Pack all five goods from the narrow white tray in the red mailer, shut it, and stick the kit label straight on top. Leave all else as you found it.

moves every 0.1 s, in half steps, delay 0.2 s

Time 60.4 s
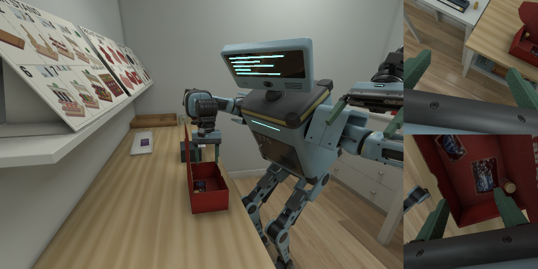C521 R508588411501599486400501501065e491537493 L595534353435567465457504590110e665553330

R493502531498536511500
R493502533500536511500
R491502533501536513500
R491500533499536513500
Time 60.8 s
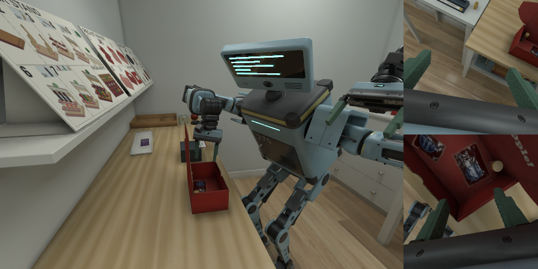C521 R506588418489598486404493528065e491533498 L595534353435567465457504590110e665553330

R493500533498536511500
R493502533498536511500e506478510
R493502533500536511500
R494500534501536513500
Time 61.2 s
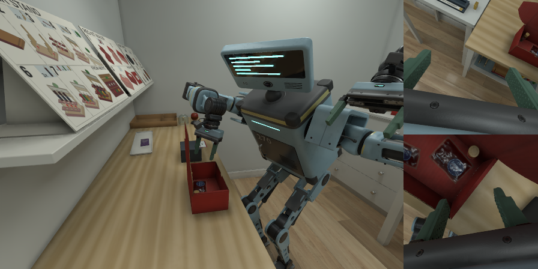C521 R504588425477597490417485553065e491530502 L595534353435567465457504590110e665553330

R494500534499538513500
R494500534499538513500
R492502535498536511500
R490502536498536511497
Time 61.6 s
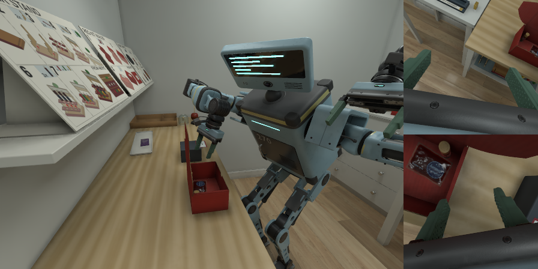C521 R503589432466594497436479574065e493526503 L595534353435567465457505590110e665553330

R485502540500536511497
R478500543501536513500
R470502546499536513500
R463502549498536511500e499494526
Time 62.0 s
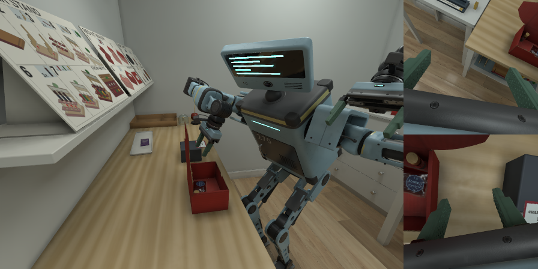C521 R501589440459591507460475588062e493524505 L595534353435567465457504590110e665553330

R453504555500536511500e500494532
R443504558498536511500
R436504561499536513500
R428504564499536513500
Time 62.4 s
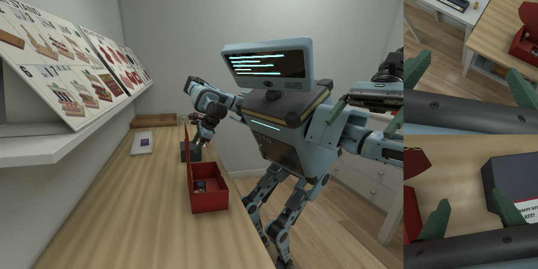C521 R493590451454587518488474596062e493523510 L595534353435567465457504590110e665553330

R423506568501536513500
R420506570500538511500
R418506570498536511500e500512545
R418506570499536513500e501510542
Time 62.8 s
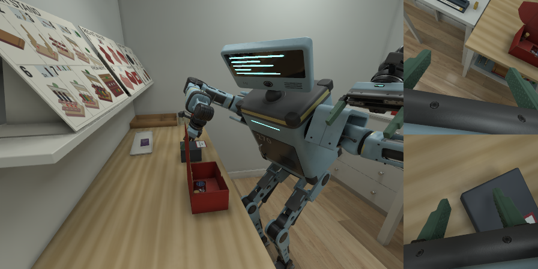C521 R477591465453583530517475595062e491526521 L595534353435567465457504590110e665553330

R418504570499536513500e500514534
R420506570501536513500e500514528
R420506570501536513500
R420506570499536513500
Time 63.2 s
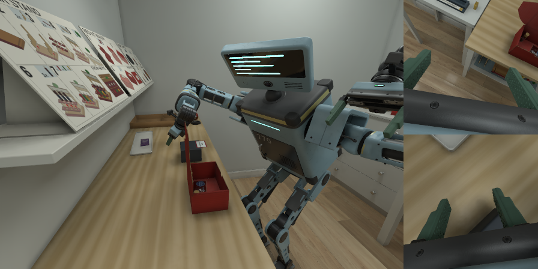C521 R459592480456580542544479587062e491529530 L595534353435567465457504590110e665553330

R422506569499536513500
R421504567499536513500
R421506567499534513500
R421506567499534513500e494514490
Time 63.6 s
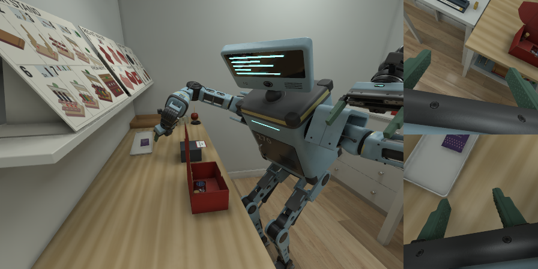C521 R442594495462576553568484571062e491533534 L595534353435567465457504590110e665553330

R421506567499536513500
R422504564499534513500
R427506560498532511500
R433506554498530511500
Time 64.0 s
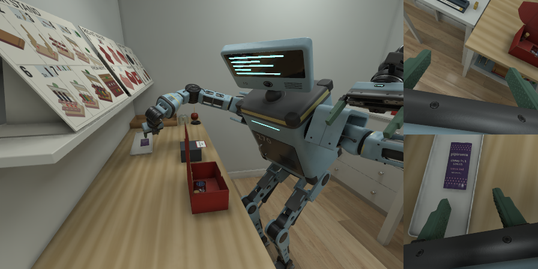C521 R425595509471573562586492550062e489537531 L595534353435567465457505590110e665553330

R447506542499524509500
R461504528500516506500
R477502513500508504500
R491500504
